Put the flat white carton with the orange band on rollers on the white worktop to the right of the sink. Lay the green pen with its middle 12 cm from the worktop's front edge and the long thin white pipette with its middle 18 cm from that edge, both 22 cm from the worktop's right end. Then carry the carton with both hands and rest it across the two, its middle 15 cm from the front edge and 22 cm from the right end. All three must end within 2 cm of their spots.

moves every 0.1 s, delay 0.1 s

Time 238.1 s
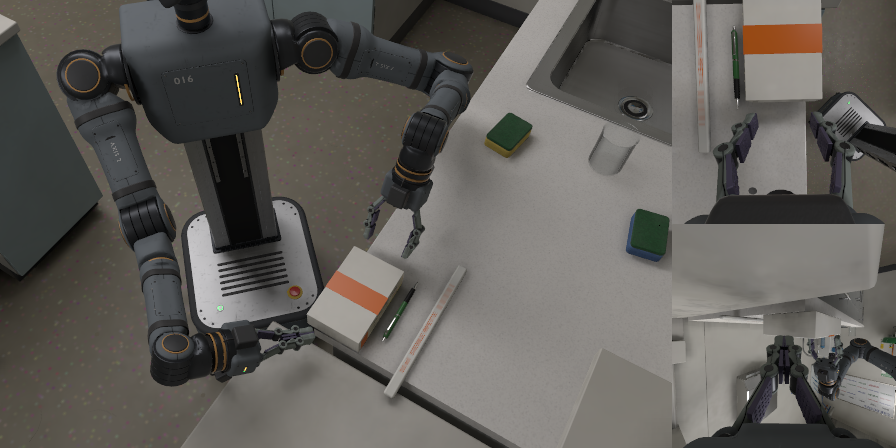C557 R484761357587537533465500594000e407755414 L522759404477591464415499553070e555740496

R508515509 L495513495
R506507510 L494506494
R504502509 L494502494
R503500508 L494499494
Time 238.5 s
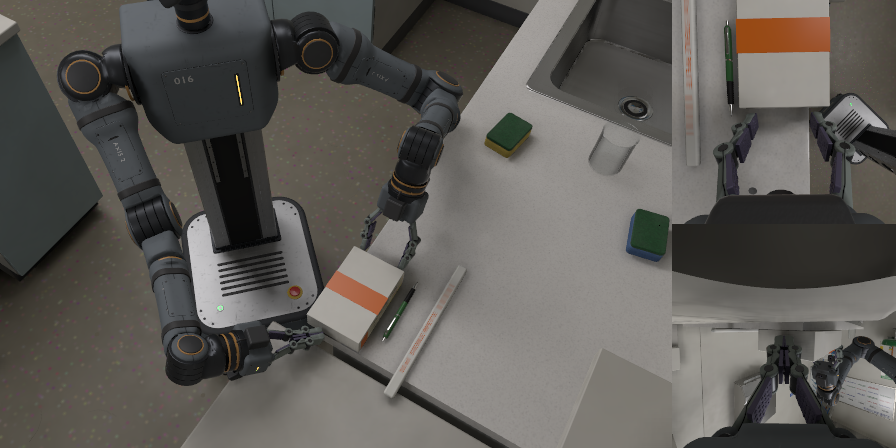C557 R487766360587537532465500594000e408757416 L520763402477591464415499553070e551749492

R503499507 L495499495
hold
L497499497
hold
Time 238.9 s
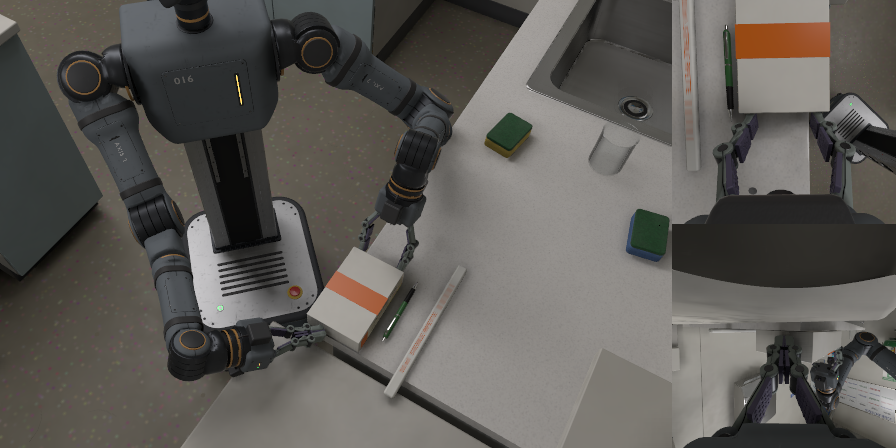C557 R487766361587538532466500594000e409759418 L520763401478591465415499553070e546756486

hold
hold
R503491504 L497491498
R504483504 L499482497498500500500
R509476502500500499500 L507477492497502501500
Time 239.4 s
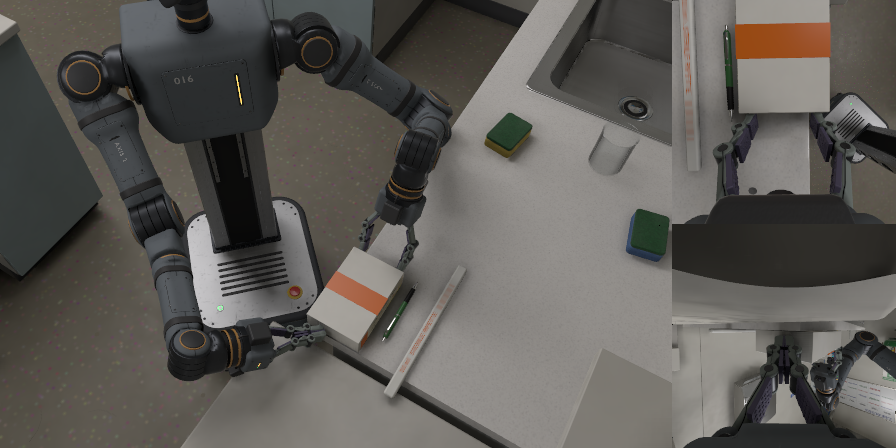C557 R487765361587538532466500594000e409758418 L520761400478591465415499553070e546756484

R516477500500502499500 L517478488496505502500
R523482498500503499500 L526484483496507502500
R527488496500503500500 L532489480496508503500
R528493495500503500500 L534494478496509503500
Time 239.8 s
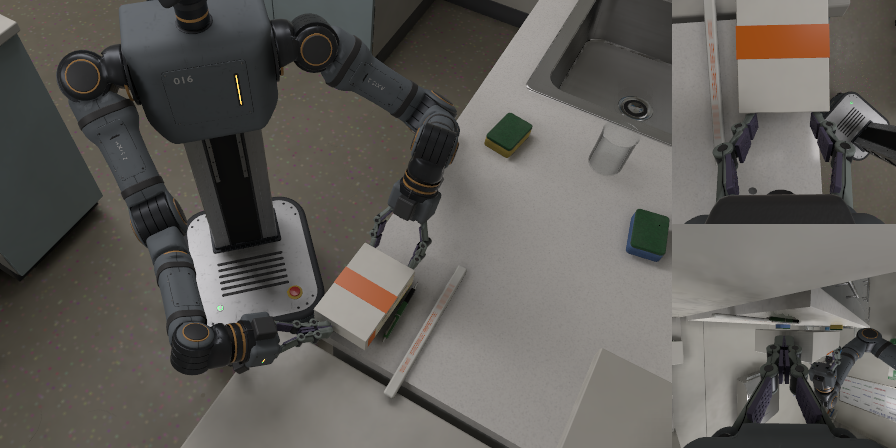C557 R492758359588538529469500595000e412755416 L526755397475590465418500558070e548752481

R528496494500504499500 L533498477495509503500
R528500495500504499500 L533502477495509502500
R527504496500504499500 L531505479495508502500
R523509498500503499500 L525510483496506502500
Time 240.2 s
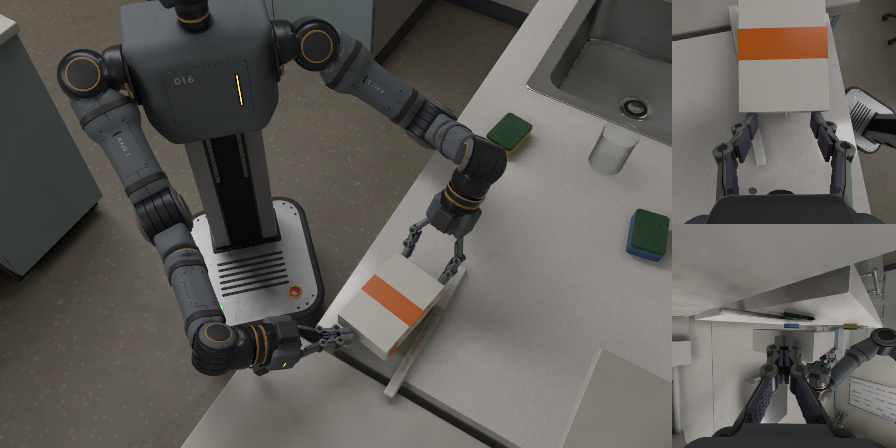C557 R503757355589538524474500597000e416747414 L542754388466588466428499569071e546751472

R517512499500502499500 L516514487496504501500
R510512502 L507513492497502500500
R505510503 L500510496
L497505498
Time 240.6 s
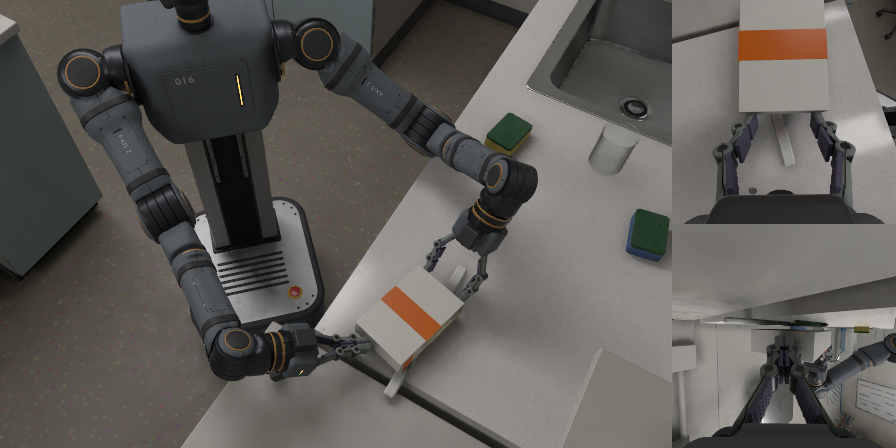C557 R508762354590538521477500597000e417745413 L549760384462586466432499573071e545751470

R502502505500500500500
hold
R503503504
hold
